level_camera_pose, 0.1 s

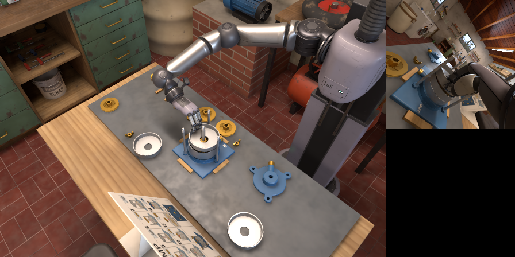R -8 788 640, 28 90 -33, 59 -43 -68, 0, tips 12 35 104, 17 46 105, 3 43 105, -11 46 103. Base. Camera 1755, -2 78 62, 100 3 0
R498697410528590467559457432000t500500500i500500500m500500500r500500500 B500500500

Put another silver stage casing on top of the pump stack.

R498698410529589464558454433000t496532480i498474485m502489494r501496498
